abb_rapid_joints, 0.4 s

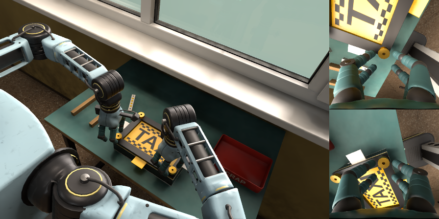R joints 73 79 -73 133 -92 92 73, 353 -274 83, 0 0 -100, -94 34 0, 34, tips 18 -25 131, 19 25 131, -19 26 131, -19 -25 131. L joints 91 10 -92 107 -90 88 -62, 338 -52 83, 0 0 -100, -93 -36 0, 35, tips 18 25 131, 19 -26 131, -19 -25 131, -19 25 131. Torso joints 581. Base. Camera -11 -420 731, 62 32 -72, 55 -83 10
T_ROB_R: MoveAbsJ [73.0,79.0,-73.2,133.1,-92.2,92.4,73.4], vmax, fine, tool0;
T_ROB_R: g_MoveTo 34.3;
T_ROB_R: Set_thumb [18.5,-25.3,130.9];
T_ROB_R: Set_index [18.6,25.1,130.8];
T_ROB_R: Set_middle [-18.6,25.5,131.0];
T_ROB_R: Set_ring [-18.6,-25.4,130.9];
T_ROB_L: MoveAbsJ [91.0,9.7,-91.7,106.9,-89.7,88.2,-61.7], vmax, fine, tool0;
T_ROB_L: g_MoveTo 34.7;
T_ROB_L: Set_thumb [18.2,25.3,130.6];
T_ROB_L: Set_index [18.6,-25.6,130.7];
T_ROB_L: Set_middle [-18.6,-25.4,130.8];
T_ROB_L: Set_ring [-18.6,25.1,130.8];
Set_torso [581.0];
Set_base [0.0,0.0,0.0];

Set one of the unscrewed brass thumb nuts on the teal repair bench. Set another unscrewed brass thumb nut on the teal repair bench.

T_ROB_R: MoveAbsJ [71.0,79.3,-70.9,129.8,-92.4,92.7,131.4], vmax, fine, tool0;
T_ROB_R: g_MoveTo 33.9;
T_ROB_R: Set_thumb [18.5,-25.2,130.9];
T_ROB_R: Set_index [18.6,24.9,130.8];
T_ROB_R: Set_middle [-18.6,25.6,131.0];
T_ROB_R: Set_ring [-18.6,-25.5,130.8];
T_ROB_L: MoveAbsJ [90.7,9.0,-91.5,102.6,-89.7,88.5,-127.3], vmax, fine, tool0;
T_ROB_L: g_MoveTo 34.6;
T_ROB_L: Set_thumb [18.1,25.1,130.6];
T_ROB_L: Set_index [18.6,-25.3,130.7];
T_ROB_L: Set_middle [-18.6,-25.7,130.9];
T_ROB_L: Set_ring [-18.6,25.4,130.9];
